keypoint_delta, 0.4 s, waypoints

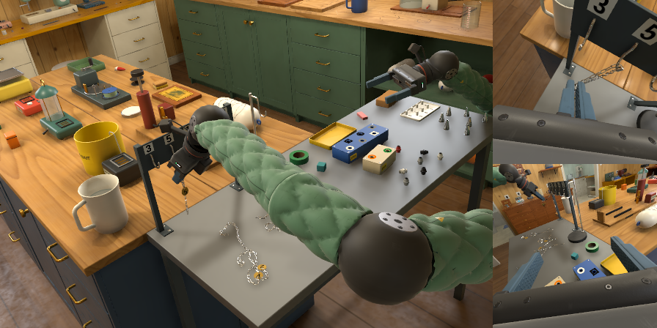R 328 593 1296, -96 19 -23, -24 -2 97, 110. L -239 601 950, -52 78 33, 53 0 85, 5. Camera 799, -6 52 85, 99 12 0

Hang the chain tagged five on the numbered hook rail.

R499501500500499500500499500 L504535526495498499500498506
